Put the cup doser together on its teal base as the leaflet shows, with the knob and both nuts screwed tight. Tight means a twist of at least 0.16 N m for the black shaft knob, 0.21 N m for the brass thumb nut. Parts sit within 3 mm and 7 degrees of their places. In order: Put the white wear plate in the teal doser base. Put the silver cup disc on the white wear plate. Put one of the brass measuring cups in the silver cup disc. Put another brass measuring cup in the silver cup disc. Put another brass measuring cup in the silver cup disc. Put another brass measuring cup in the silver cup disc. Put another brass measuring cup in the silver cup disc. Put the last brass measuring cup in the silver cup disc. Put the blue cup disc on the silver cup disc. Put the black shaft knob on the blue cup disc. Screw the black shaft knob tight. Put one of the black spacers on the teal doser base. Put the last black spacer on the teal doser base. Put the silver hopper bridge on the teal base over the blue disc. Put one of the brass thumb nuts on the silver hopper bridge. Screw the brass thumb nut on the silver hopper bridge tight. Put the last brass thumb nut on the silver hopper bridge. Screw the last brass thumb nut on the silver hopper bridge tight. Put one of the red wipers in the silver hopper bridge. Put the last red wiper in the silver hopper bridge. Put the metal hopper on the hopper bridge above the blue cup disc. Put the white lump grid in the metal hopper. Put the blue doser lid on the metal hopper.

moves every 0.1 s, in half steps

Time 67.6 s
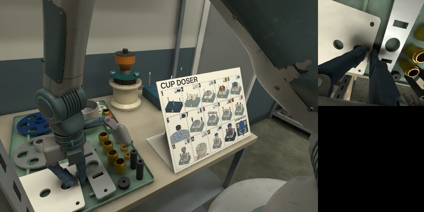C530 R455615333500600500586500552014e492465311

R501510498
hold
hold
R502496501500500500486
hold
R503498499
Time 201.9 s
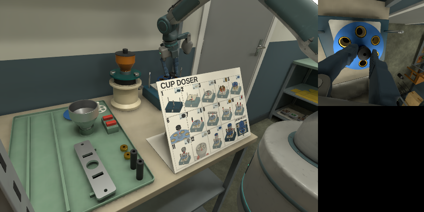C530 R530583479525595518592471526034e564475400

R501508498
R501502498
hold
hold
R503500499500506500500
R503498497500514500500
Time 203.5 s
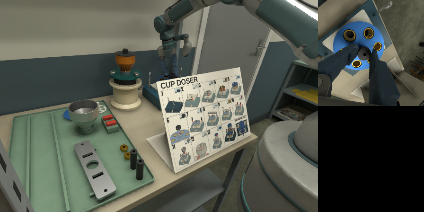C530 R531583476532595500590470467034e562484405

R502496499500502500509
hold
hold
R501498497501500502500
R503502497500500513500
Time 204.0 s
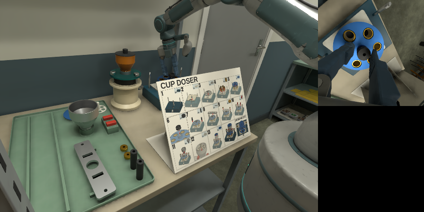C530 R531583476530595500590471467043e562485405

R504506494499500522500
R504506494498502526500
R502506495496500527500
R502504499497484520500
R503502503497462516500
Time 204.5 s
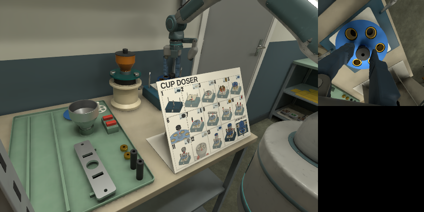C530 R531586476510599499596490475043e569477405

R502500508498442509500
R502498510499430504500
R497498508500434500500
R496498506500448500460
R498500502500472500460
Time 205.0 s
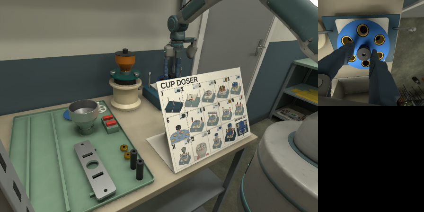C530 R531586479507600502596492527043e570477405

R500498500500492500460
hold
R502496499500500500490
R502496499502500501490
R503496497502504501490
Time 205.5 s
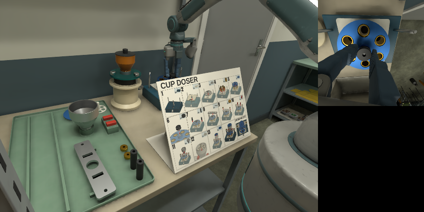C530 R530586479507600503596492527035e570476405

R504496493500528500500
R503496488500558500500
R503496484500588500500
R499496482500606500500
R496496482498614500500
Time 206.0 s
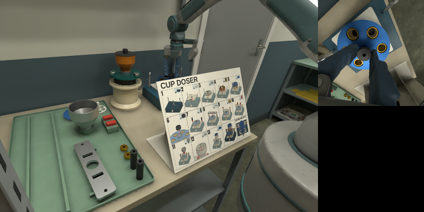C530 R530586475507600496587492451035e570477405

R493496483498616501500
R489496485500618500500
R487496488500618500500
R486496492500616500500
R485496495500616500500
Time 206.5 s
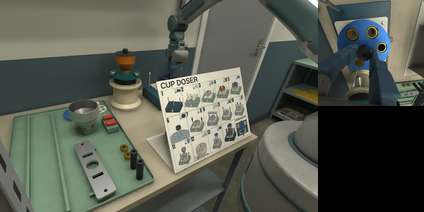C530 R527586473501600492509492401035e570477405

R484496499500616500500
R484496504500618500500
R487496507500618502500
R489496510501616502500
R493498513500616500500
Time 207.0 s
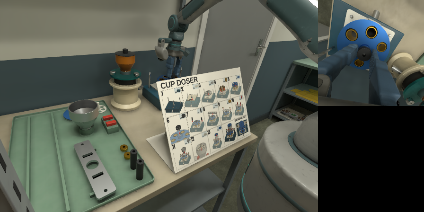C530 R522586475494600495417492445035e570477405

R496498515500616500500
R499496515502616501500
R502496517502616501500
R507498516500618500500
R510498515500618500500
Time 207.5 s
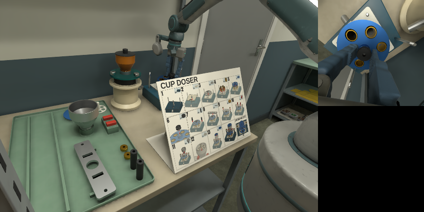C530 R522586479493600502412492547035e570477405

R514498514502616499500
R517498510502616499500
R519498507501616499500
R521498504501616498500
R522498499501616498500
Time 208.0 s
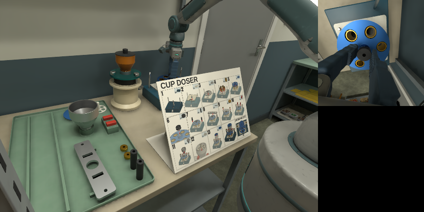C530 R526586482499600508499492600035e570476405

R521498496500614498500
R517498492500598498500
R514498491500576500500
R508498494500542500500
hold
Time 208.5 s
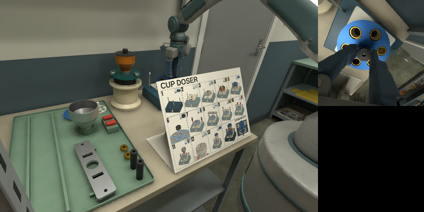C530 R529586481504600506561493579035e570476405

hold
hold
R503498498500500500514
R503498498500500500508
hold
hold
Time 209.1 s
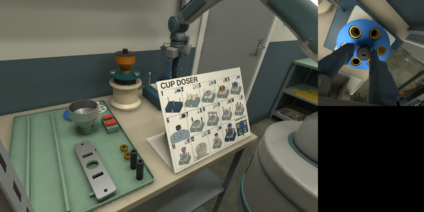C530 R529586481504600506562493578043e570476405

R498496501500484500500
R497494505500456500500
R490494507500426500500
R484496504500402500500
R481498501500390500500
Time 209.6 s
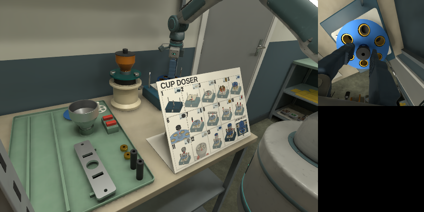C530 R526586483500600507496493600043e570477405

R481498495500384502500
R482498491500382502500
R485498488499384502500
R485498486500384500500
R490496481502384501500
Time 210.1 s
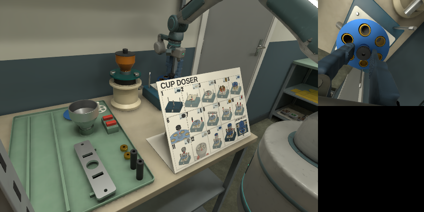C530 R522586480494600504416493554043e570477405

R493496478500384503500
R498496479498384501500
R501498479500384500500
R505498478500382500500
R510498477500382502500
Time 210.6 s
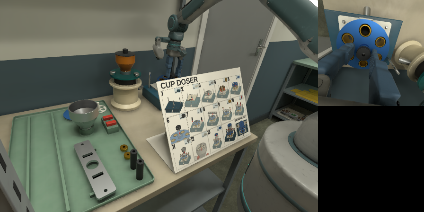C530 R522586475493600496413492451043e570477405

R514496482497384501500
R518496486498384499500
R519498488500384500500
R520498491500384500500
R522498497500384500500
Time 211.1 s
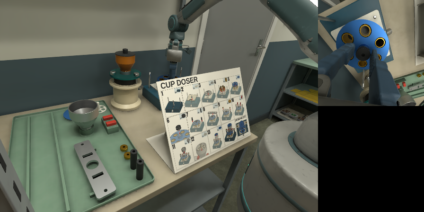C530 R526586472500600492501492400043e570476405

R520498502500384500500
R521498506500384500500
R518496508500384500500
R516496512500384500500
R512498517501384499500
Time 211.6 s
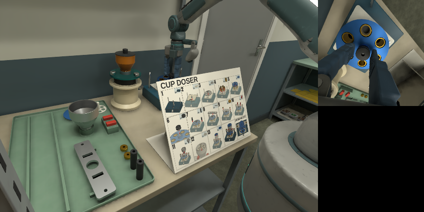C530 R531586475507600496588492453043e570477405

R508498519502384499500
R502498516500394500500
R498498511500412500500
R496500506502440500460
R498498502502472500460
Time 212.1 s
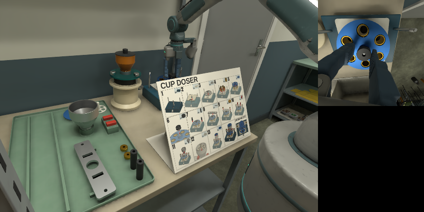C530 R531586479508600502595492529037e569477405

R501496498500494500460
R501498498499500502463
hold
hold
R503496497500516500500
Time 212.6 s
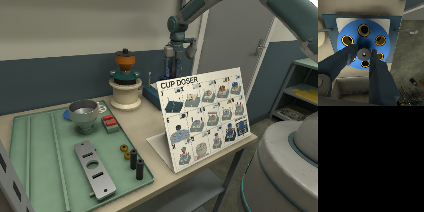C530 R530586479507600502596493528035e570477405

R502496492500544500500
R504498486500574500500
R500498484500598500500
R498498482500612500500
R494498483500616500500
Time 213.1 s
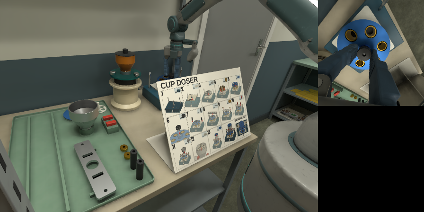C530 R530586475506600496581493442035e570477405

R491496484499616498500
R488496487499616498500
R487498491500618500500
R485498494500618500500
R484498497498616499500
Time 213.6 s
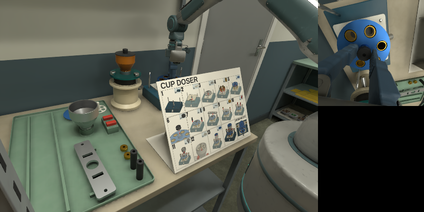C530 R526586473501600492498492400035e569477405

R486498501500616502500
R486498504500616502500
R488498508498618501500
R490498511500618500500
R493498513500616500500
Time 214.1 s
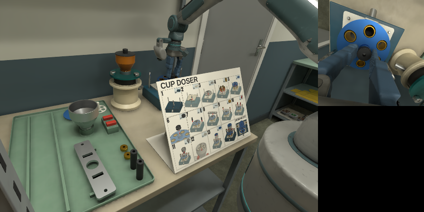C530 R522586475494600496411493454035e570477406

R497498515500616500500
R500498515502616501500
R504498515502616500500
R509498516500618500500
R512498513500618500500
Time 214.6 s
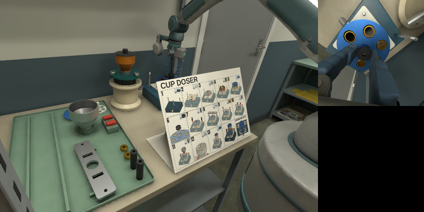C530 R522587480493600503418493556035e570477405

R515498510502616499500
R518498509502616499500
R519498505501616498500
R520498500501616498500
R519498496500616498500
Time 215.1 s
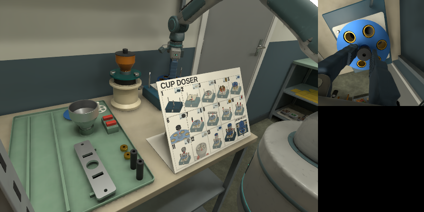C530 R527587482500600507509493599035e570476405

R518498494500606500500
R515498493500588500500
R510498494499560498500
R505498497499528498500
hold
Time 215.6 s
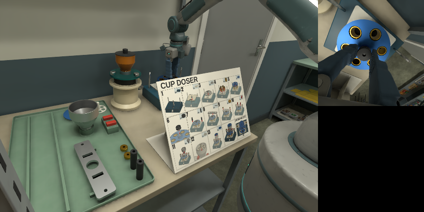C530 R529587481504600505561493579035e570477405

R502498499
hold
R502498499502500499514
R502498499502500499508
hold
hold
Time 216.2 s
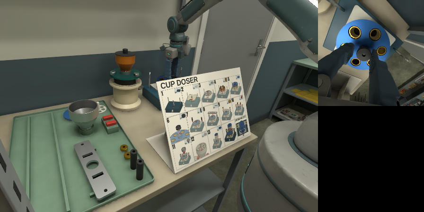C530 R529587481505600506561492579043e570477405

R500496497
hold
R500496500501484502500
R498496504500458503500
R492496506498428501500
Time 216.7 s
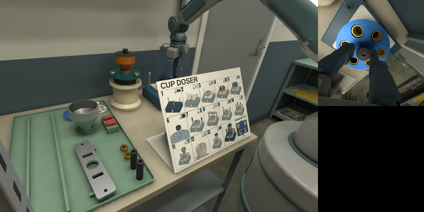C530 R529586482503600507544493590043e570476405

R485496506500402500500
R481498501500388500500
R481496495500384502500
R482496491500384502500
R483496487501384502500
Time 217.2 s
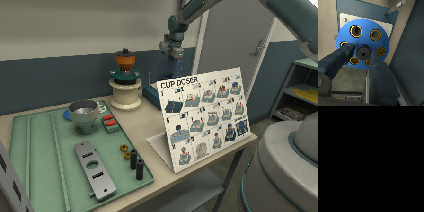C530 R523586481495600506438492578043e570477405

R486498484500382500500
R489498481500382500500
R492498481498384501500
R498498479499384503500
R502498477500384502500
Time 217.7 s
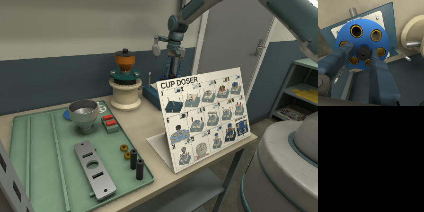C530 R521586477492600499401492492043e570477405

R505496476500384500500
R508496479500384500500
R514498482500384500500
R518498485500384500500
R519496488499384499500
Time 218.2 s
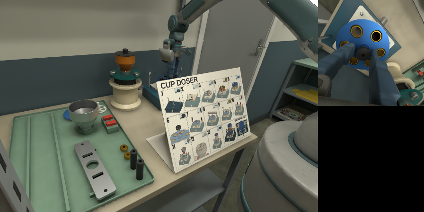C530 R524586473497600493459492409043e570476405

R521496492499382498500
R522498497500382500500
R522498502500384500500
R521498507500384500500
R518498510500384500500
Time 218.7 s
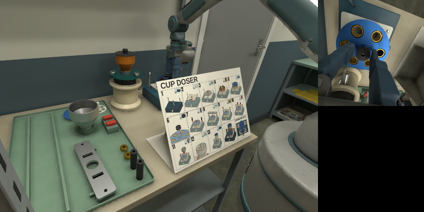C530 R529586473505600494561492421043e570477405

R516498512500384500500
R513496515500384500500
R507496517500384500500
R502498516502394499500
R496500511502412500500
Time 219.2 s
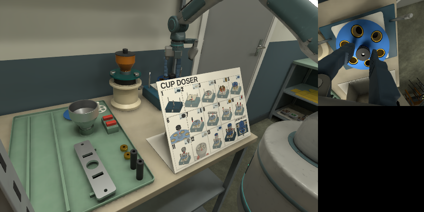C530 R531587478508600501599492510043e570477405

R496498506500440500460
R498498502500474500460
R500498500502494501460
R501498498502500501464
hold
hold
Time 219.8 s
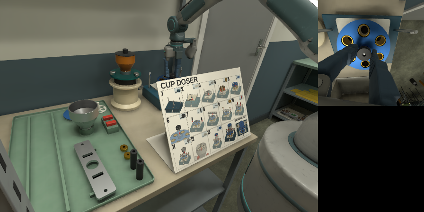C530 R530587479507600502596492529035e570477405

R503498497500516500500
R502498492500544500500
R503498486500574500500
R500498484500598500500
R498498482500612500500
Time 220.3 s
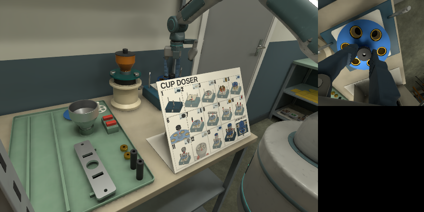C530 R530587476507600498595492470035e569477405

R494498483500616500500
R491498484500616500500
R488498487500616500500
R487498491499616501500
R485498494499616502500
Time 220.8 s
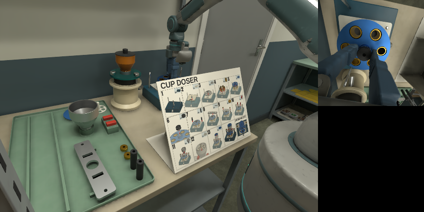C530 R527587473503600493530492405035e569477405

R484498497500618500500
R484498501500618500500
R484498504500616500500
R488498508500616500500
R490498511501616502500
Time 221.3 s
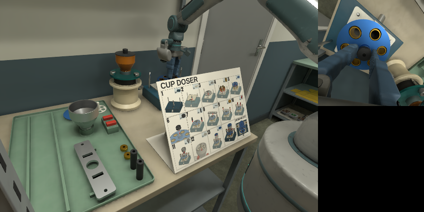C530 R523587474495600494431492428034e570478406

R494498514501618501500
R497498515500618500500
R501498515500616500500
R504498515502616500500
R507498516502616500500
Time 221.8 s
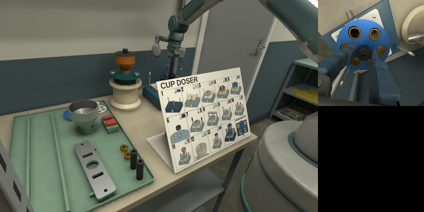C530 R522587479492600501404492527034e570477405

R512498513500616500500
R515498510500616500500
R518498509502616499500
R519498505501618498500
R520498501501618498500
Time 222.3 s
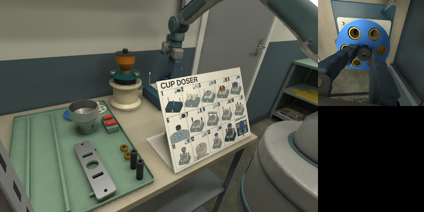C530 R525587482497600507478493597034e570476405

R519498498500616498500
R518498494500606498500
R515498493500588498500
R510498494500560500500
R505498497500528500500
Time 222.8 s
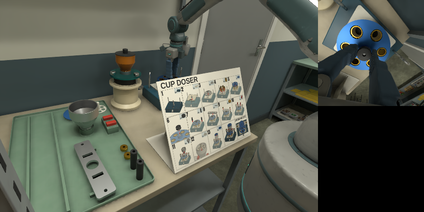C530 R529587481504600506559493580034e570477405

R503498498
hold
hold
R502498499500498500515
R502498499500498500508
R502498499500500500500
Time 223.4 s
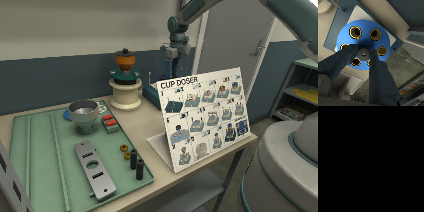C530 R529587481504600506561493579035e570477405

hold
hold
hold
R500496500500484500500
R496496505500458500500
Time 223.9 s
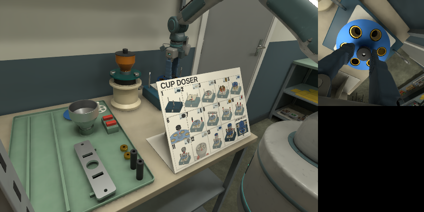C530 R529587481504600506555493584043e570477405

R490496507500428500500
R486498504500402500500
R483498500501388502500
R481496495500384502500
R482496491500384502500
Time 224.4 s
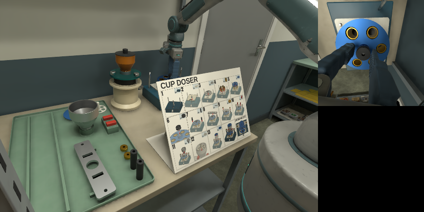C530 R524587482497600507465493593043e570477406

R483496487500384502500
R485498486500382500500
R489498481502382501500
R493498478500384503500
R498496479498384501500
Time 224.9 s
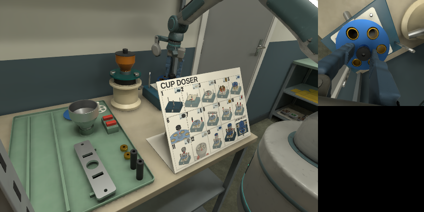C530 R521587478492600501401492514043e570477405

R501496479500384500500
R505498478500384500500
R510498478500384500500
R514498482498384499500
R518496485497384500500
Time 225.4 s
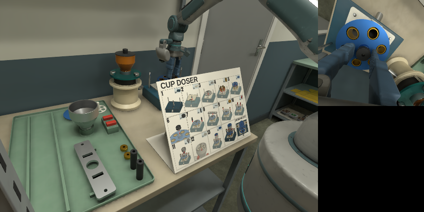C530 R523587473496600494440492420043e570477405

R520498489499384501500
R521498492500382500500
R522496495500382500500
R520496500500384500500
R521498507500384500500
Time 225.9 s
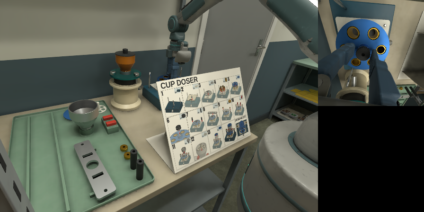C530 R528587473503600493542492410043e570477405

R518498510500384500500
R515498514500384500500
R513498515500384500500
R508498516502384499500
R502498516503394501500
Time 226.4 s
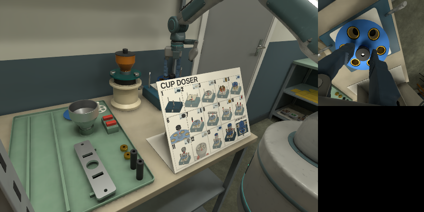C530 R531587477508600499599492493043e570477406

R496498511500412500500
R496498508500442500460
R498498502502474500460
R500498500502494501460
R501498498500500500490
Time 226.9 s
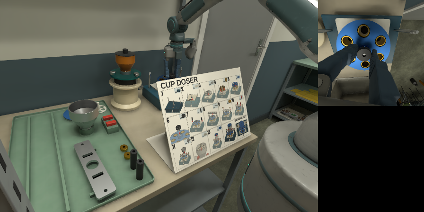C530 R530587479508600502596492528034e569477405

R504498495500516500490
R503498490500542500490
R503498486500572500500
R501498482500598500500
R498498480500612500500
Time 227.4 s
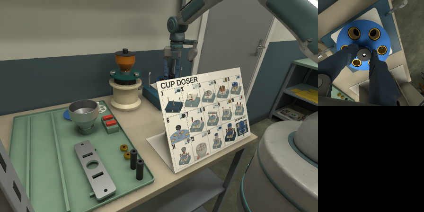C530 R530587476507600498595492470034e569477405

R494498481500616500500
R490498482498616501500
R488498487498616501500
R485498489500616500500
R483498493500618500500
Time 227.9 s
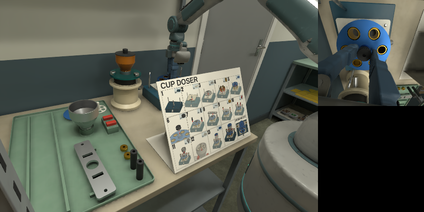C530 R527587473502600493519493402034e570477406

R482498497498618499500
R484498501498616500500
R484498504500616500500
R486498509501616502500
R489498512501616502500
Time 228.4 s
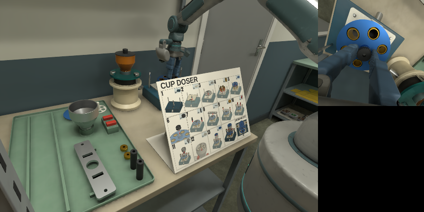C530 R523587474495600495423492436034e570478406

R491498514501616501500
R494498516500616500500
R500498517500616500500
R503498517502616500500
R507498516502616500500
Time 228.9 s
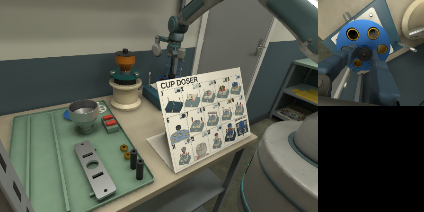C530 R522587479493600503412493546034e570477406

R510498514502616499500
R514498513502618499500
R516498510502618499500
R518498506500616500500
R519498502502616501500
